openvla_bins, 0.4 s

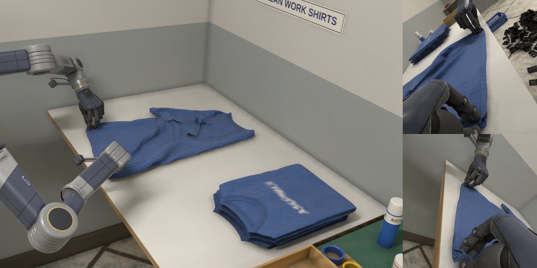R -297 126 1565, -12 69 71, -16 -72 67, 3, tips 15 36 126, 24 56 126, 6 53 127, -10 41 66, -22 39 60. L -422 -31 1843, 3 92 39, -69 -27 68, 5, tips 15 -35 125, 24 -54 127, 6 -57 126, -10 -40 66, -21 -39 60. Base. Camera 1692, 7 -88 -47

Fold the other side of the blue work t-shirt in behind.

128 128 129 139 127 131 0 128 133 126 127 124 127 128 125 126 128 128 128 128 128 128 129 129 128 124 130 124 1 129 125 128 128 131 127 128 133 128 128 128 128 128 128 128 128 128 128
